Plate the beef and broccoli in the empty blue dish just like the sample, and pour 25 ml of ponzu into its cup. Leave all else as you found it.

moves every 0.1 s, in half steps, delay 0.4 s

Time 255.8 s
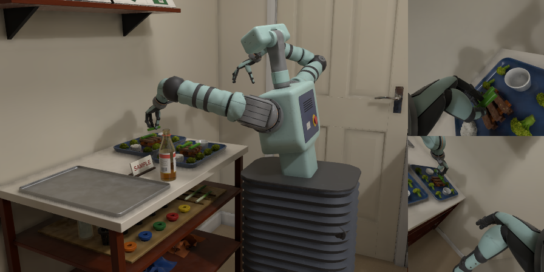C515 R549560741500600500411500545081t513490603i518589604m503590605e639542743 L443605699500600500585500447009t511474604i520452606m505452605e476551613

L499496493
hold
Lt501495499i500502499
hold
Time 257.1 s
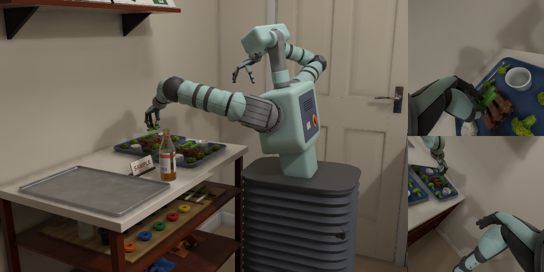C515 R549560741500600500411500545081t513490603i518589604m503590605e639542743 L442605698500600501585500447009t512474605i520452606m505452605e476551612

L502524497
L502516497
L500510496t501496499m500502500
L500504496t500499500i500501500m500501500
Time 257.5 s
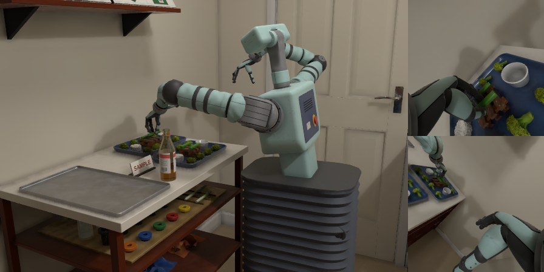C515 R549560741500600500411500545081t513490603i518589604m503590605e639542743 L442611699500600501585500447009t512474605i520452606m505452605e476554613

Lt500501500i500499500m500499500
Lt500501500i500499500
Lt500502500i500498500m500498500
hold
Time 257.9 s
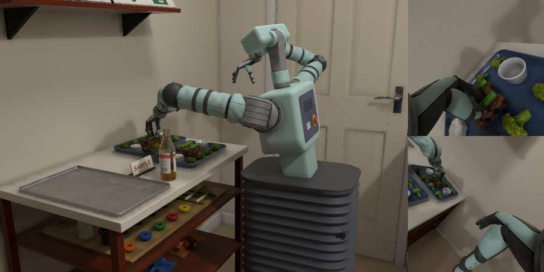C515 R549560741500600500411500545081t513490603i518589604m503590605e639542743 L442615698500600500585500447009t512474605i520452606m505451606e475556613

hold
Lt500499500i500497500m500498500
Lt501499500i500496500m500497500
L504496497t501500500m500497500
L505496496
hold
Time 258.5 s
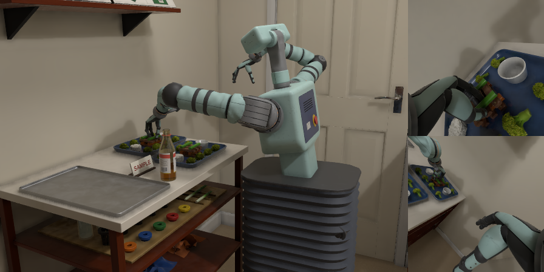C515 R549560741500600500411500545081t513490603i518589604m503590605e639542743 L442615698500600500585500447014t512476605i521449606m505449606e475556613

hold
hold
hold
Ri501500500
